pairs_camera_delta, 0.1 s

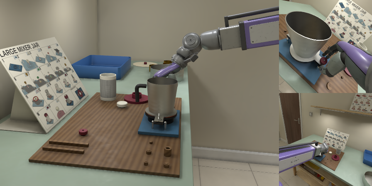R 90 18 1057, 1 99 12, -100 2 -7, 35, tips 14 23 122, 25 73 123, 6 72 123, -8 30 73, -17 30 63. Base. Camera 406, 2 -95 -30

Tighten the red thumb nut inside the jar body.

position x=-2 y=+0 z=+0 rotation rx=+0.1 ry=-23.9 rz=-7.3 grip=-13 thumb thumb_x=+1 thumb_y=+7 thumb_z=+0 index index_x=-1 index_y=-5 index_z=+0 middle middle_x=+0 middle_y=-4 middle_z=+0 ring ring_x=-1 ring_y=+2 ring_z=+5 little little_x=-2 little_y=+2 little_z=+9 | base forward=+0 left=+0 turn_left=+0.0
